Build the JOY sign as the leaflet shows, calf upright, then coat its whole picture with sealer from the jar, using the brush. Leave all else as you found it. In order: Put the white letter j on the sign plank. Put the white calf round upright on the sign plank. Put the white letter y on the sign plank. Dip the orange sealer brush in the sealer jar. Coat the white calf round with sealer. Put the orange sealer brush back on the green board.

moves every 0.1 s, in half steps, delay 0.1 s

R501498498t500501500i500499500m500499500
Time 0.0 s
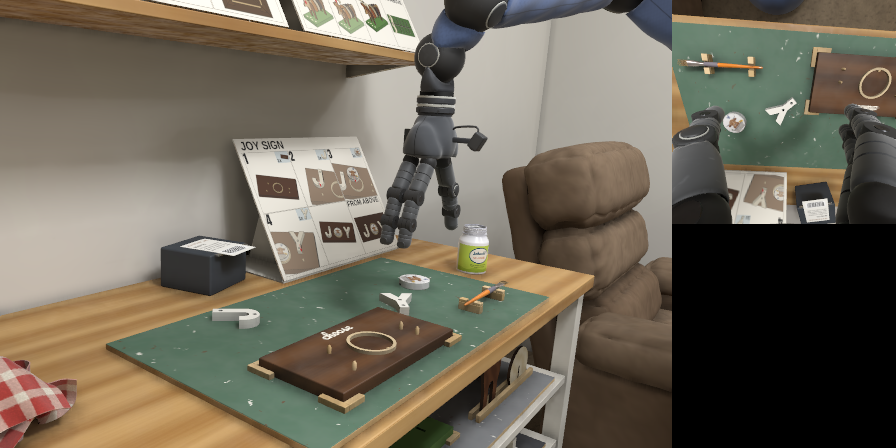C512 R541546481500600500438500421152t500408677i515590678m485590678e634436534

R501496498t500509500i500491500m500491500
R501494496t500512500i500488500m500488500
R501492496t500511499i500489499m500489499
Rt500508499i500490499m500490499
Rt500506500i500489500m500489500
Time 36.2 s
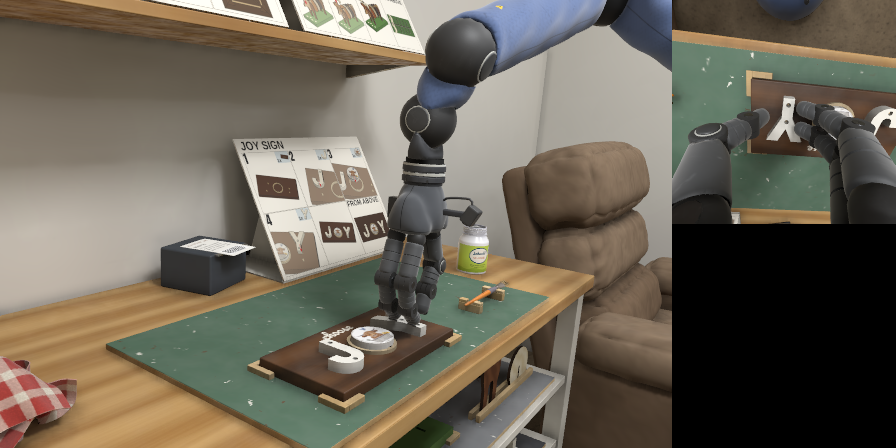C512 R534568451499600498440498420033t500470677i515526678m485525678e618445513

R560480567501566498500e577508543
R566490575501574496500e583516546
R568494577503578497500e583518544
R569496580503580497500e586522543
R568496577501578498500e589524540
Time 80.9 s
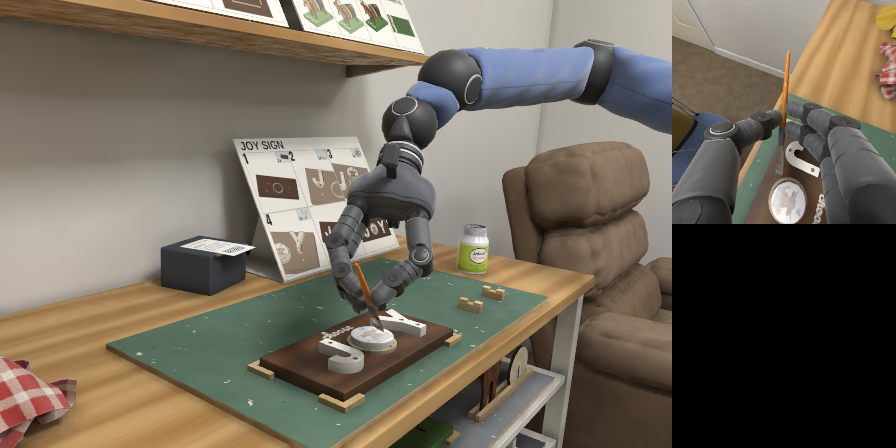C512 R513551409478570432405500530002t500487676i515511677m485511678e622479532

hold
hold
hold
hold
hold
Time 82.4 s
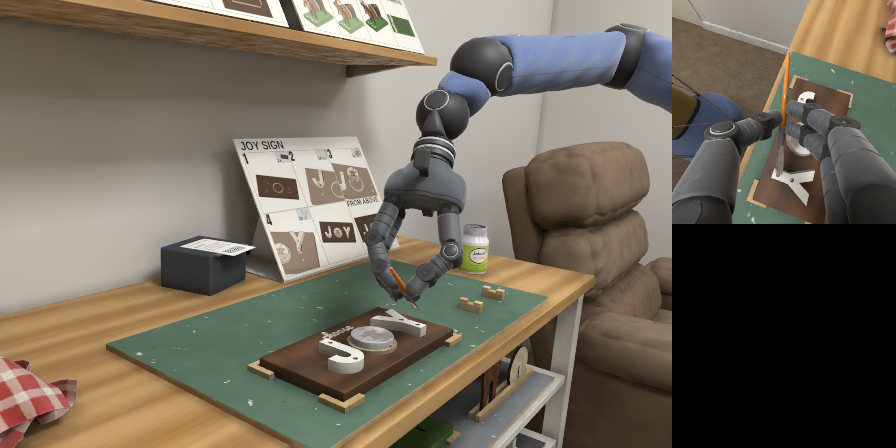C512 R528555431477581446407499538002t500487676i515511677m485511678e638470536

R563510586522510488500e560466502
R563512584522510488500e556468501
R565512587522510488500e552470498
R564510589523510486500e549474497
R563510586523510486500e543476495
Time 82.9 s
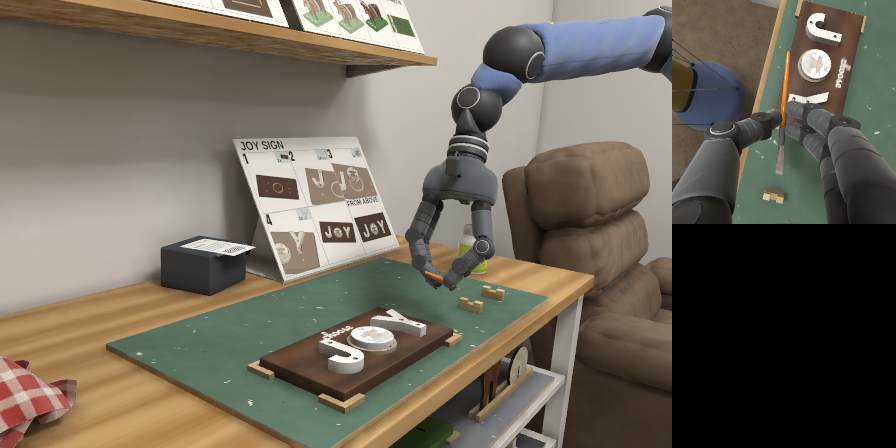C512 R545559457481592465412500547002t500487676i515511677m485511678e656462537

R561512584523510486500e540478497
R561512586523510486500e537480496
R560514588521510485500e533482495
R560520583521510485500e528488497
R553526575518508486500e519496499
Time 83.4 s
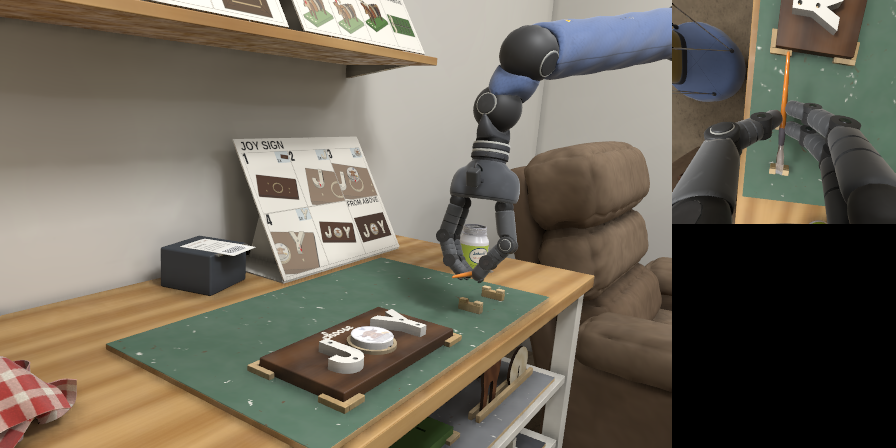C512 R562563483490598484417500556002t500487676i515511677m485511678e669457537

R545532563516506488500e510504503
R534532547513506491500e503506503
R521524529510504494500
R512516516507502496500
R507506506
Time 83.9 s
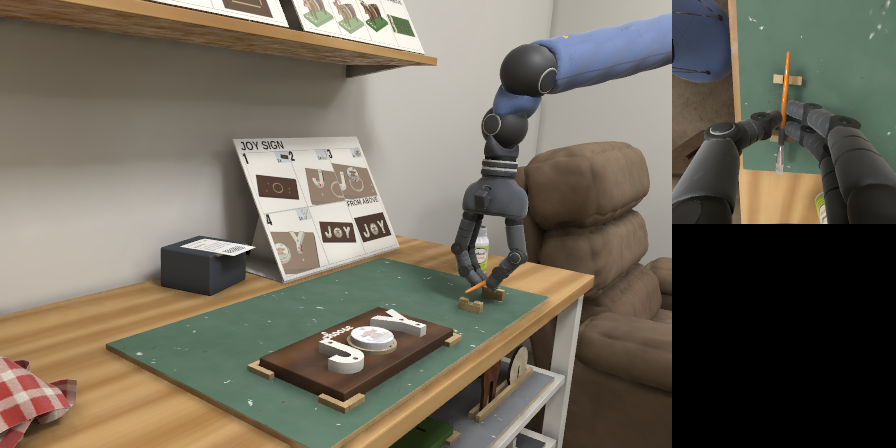C512 R572572497496600495420500560002t500487676i515511677m485511678e673457538

R502500501
hold
hold
hold
hold
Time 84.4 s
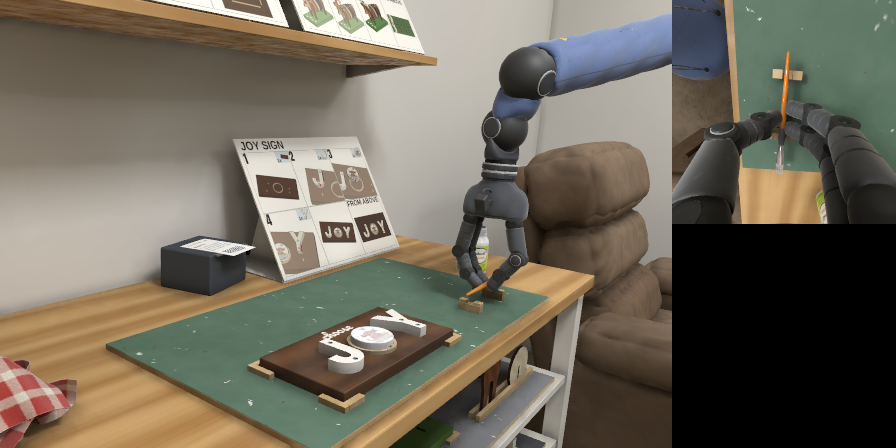C512 R573573498497600496420500560002t500487676i515511677m485511678e673457538

hold
hold
hold
hold
hold
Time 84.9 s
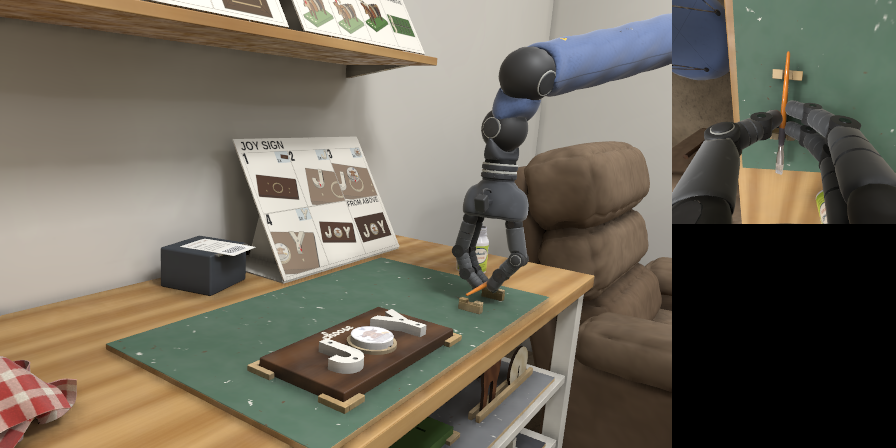C512 R573573498497600496420500560002t500487676i515511677m485511678e673457538

hold
hold
hold
hold
hold
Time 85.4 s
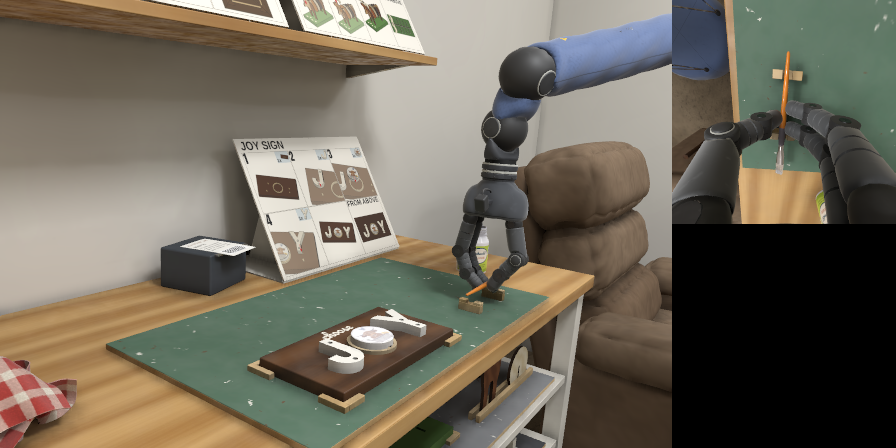C512 R573573498497600496420500560002t500487676i515511677m485511678e672457538

hold
hold
hold
hold
R499502498
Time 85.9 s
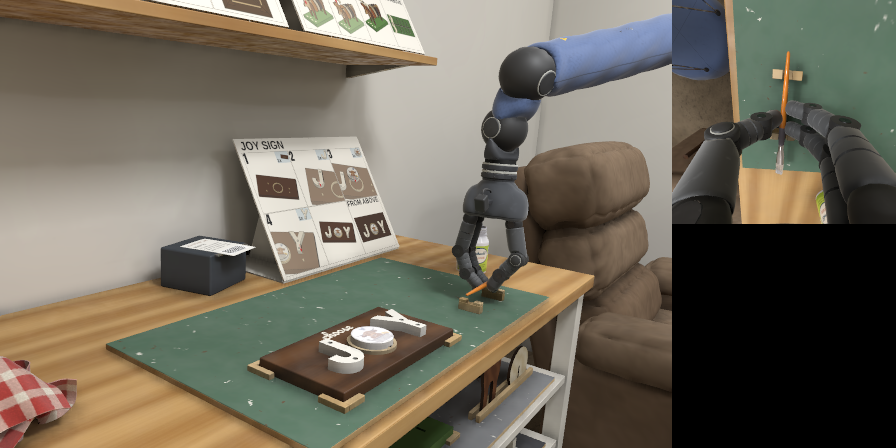C512 R573573498497600496420500560002t500487676i515511677m485511678e672457538

R499508498501502498500
R499510498
R499508498
R501508498
R501506498
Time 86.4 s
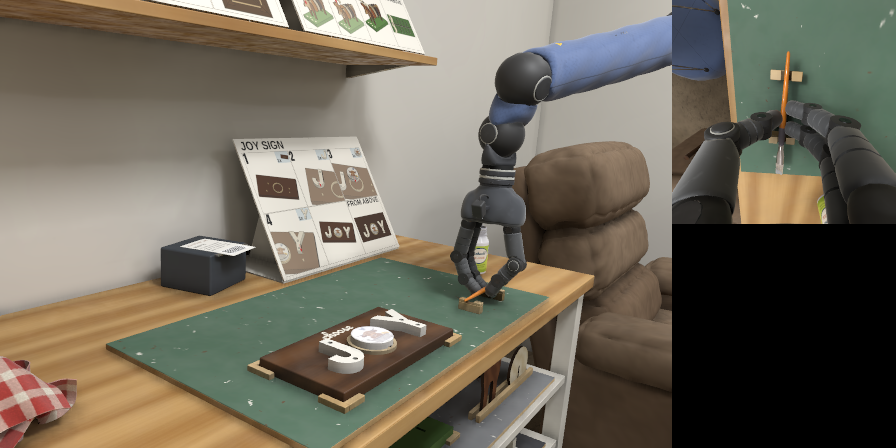C512 R572575498498600496421501561002t500487676i515511677m485511678e671458538

R501506498
R501504498
hold
hold
hold
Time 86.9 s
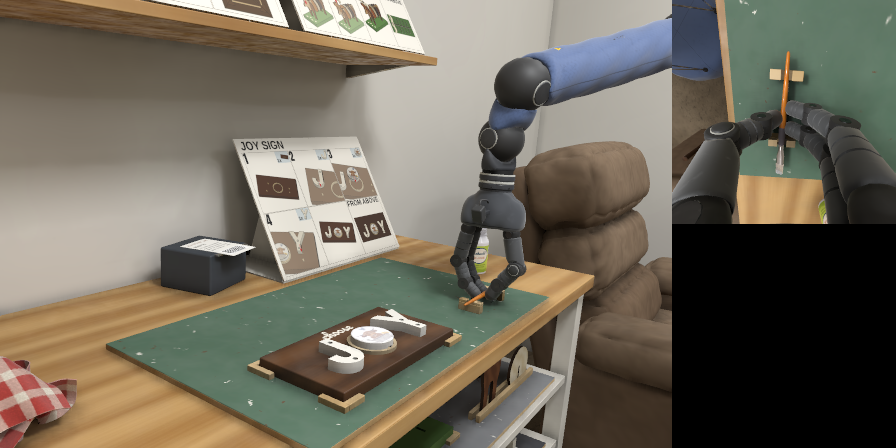C512 R572577498498600496421501561002t500487676i515511677m485511678e670460539

Rt500522489i500480490
Rt500511496i500490496m500491497
Rt500499500i500500501m500500501
Rt500498500i500502500m500501500
Rt500498499i500503499m500503499
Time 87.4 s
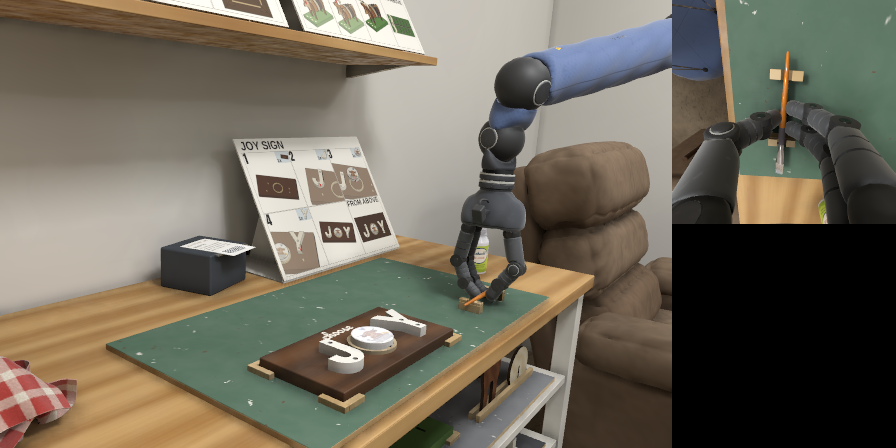C512 R572577498498600496421501561005t500485677i515512678m485512679e671460539

Rt500497499i500504499m500504499
Rt500491500i500509500m500510500
Rt500489501i500512501m500512501
Rm500510500
hold
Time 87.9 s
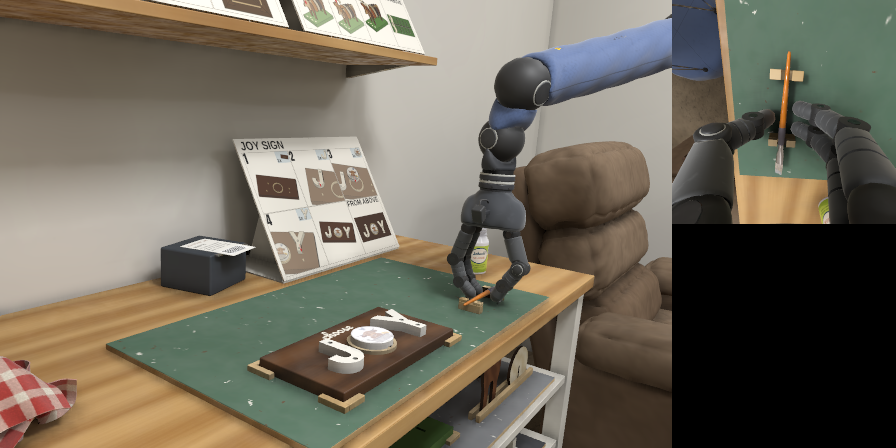C512 R572577498498600496421501561025t500475676i515522678m485523678e670460539

hold
Ri500501500
hold
hold
hold
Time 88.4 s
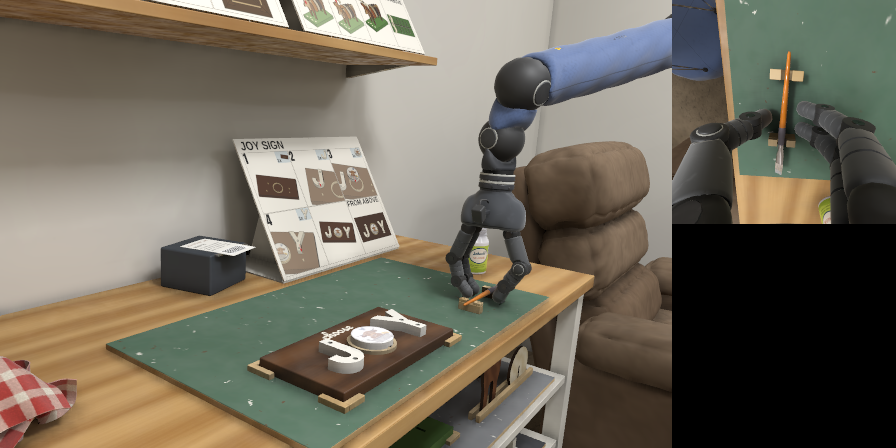C512 R572577498498600496421501561031t500472677i515526678m485527678e670460539

hold
hold
R499494496
R499488496
R501476498
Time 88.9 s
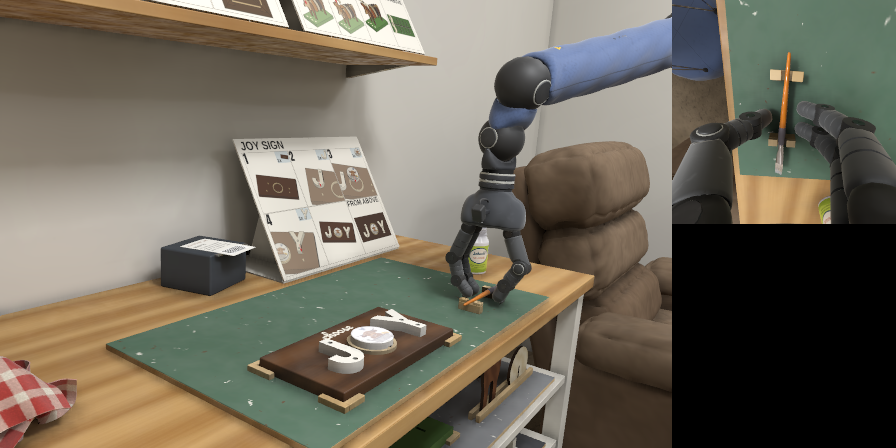C512 R572576498498600496421501561031t500472677i515526678m485527678e670459538

R501464498
R501448498e515476490
R501434498e516468486
R499424496e518468486
R499426496e516470486
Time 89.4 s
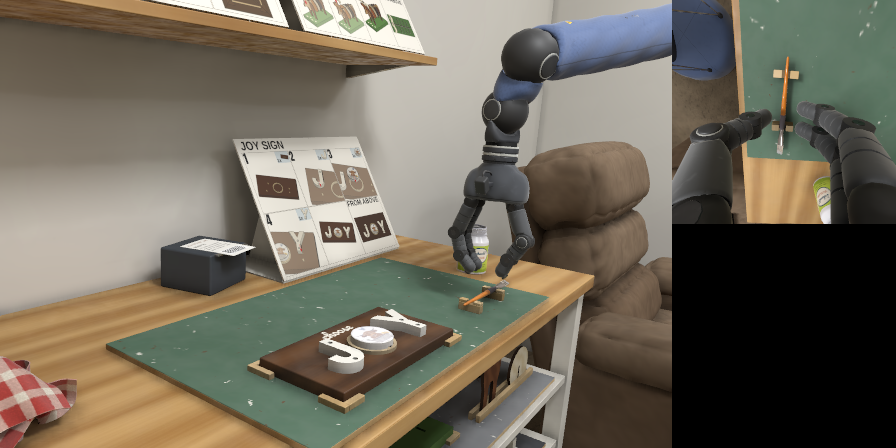C512 R572563498498600496421500561031t500472677i515526678m485527678e674454536

R499440498e512474487
R501460498
R501480498
R499492498
R499496498
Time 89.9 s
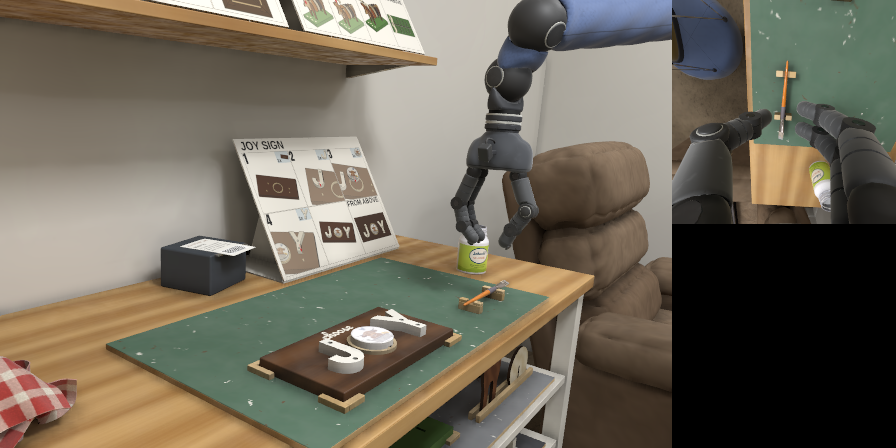C512 R572552498498600496421501561031t500472677i515526678m485527678e676447533

hold
hold
hold
hold
hold
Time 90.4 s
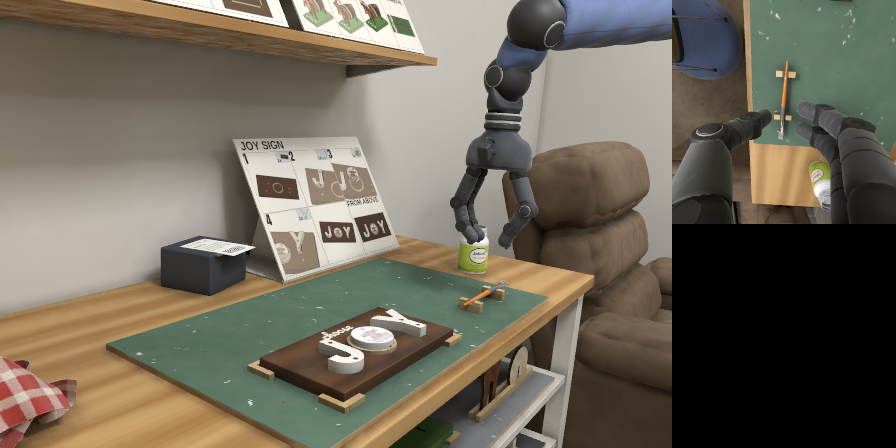C512 R572552498498600496421501561031t500472677i515526678m485527678e676447533

hold
hold
hold
hold
hold
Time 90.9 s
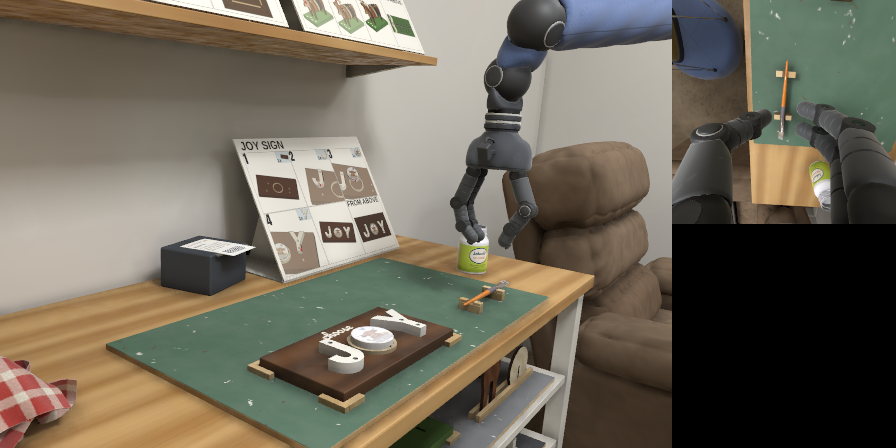C512 R572552498498600496421501561031t500472677i515526678m485527678e676447533

hold
hold
hold
hold
hold
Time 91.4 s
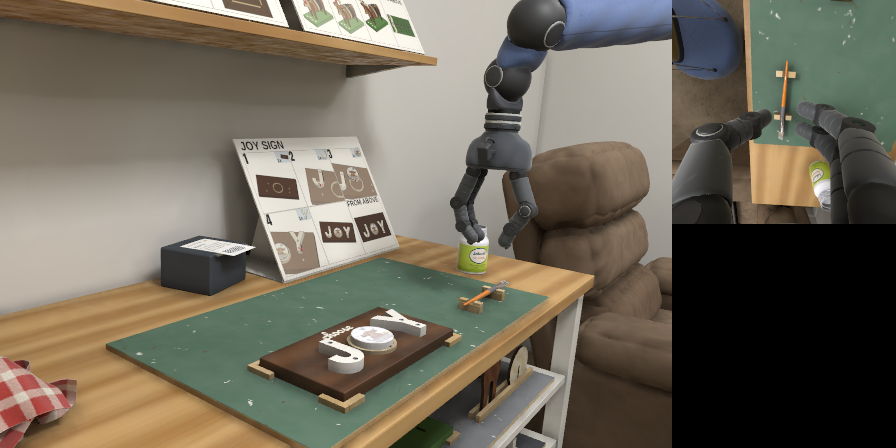C512 R572552498498600496421501561031t500472677i515526678m485527678e676447533

hold
hold
hold
hold
hold
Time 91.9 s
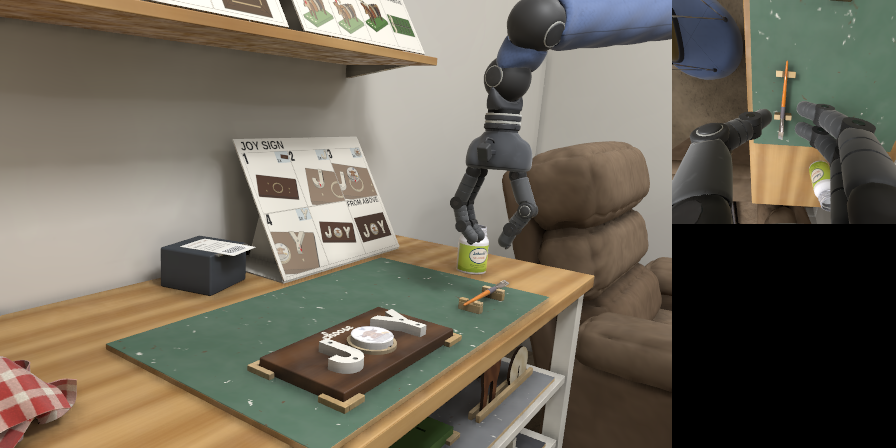C512 R572552498498600496421501561031t500472677i515526678m485527678e676447533

hold
hold
hold
hold
hold
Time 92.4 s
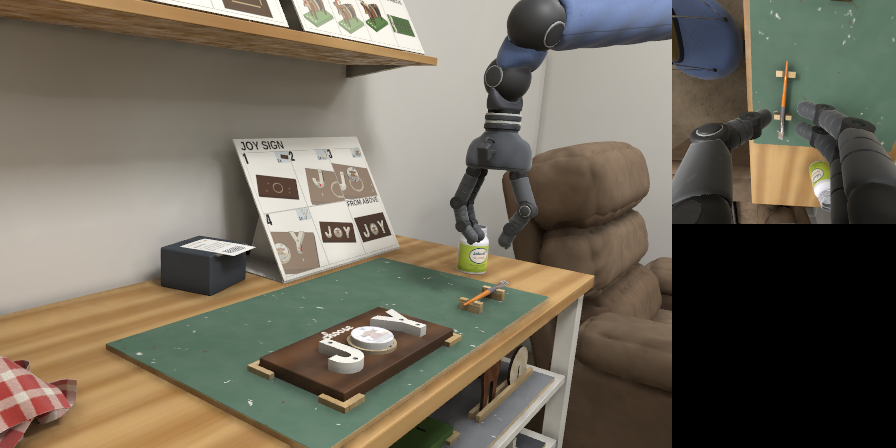C512 R572552498498600496421501561031t500472677i515526678m485527678e676447533

hold
hold
hold
hold
hold
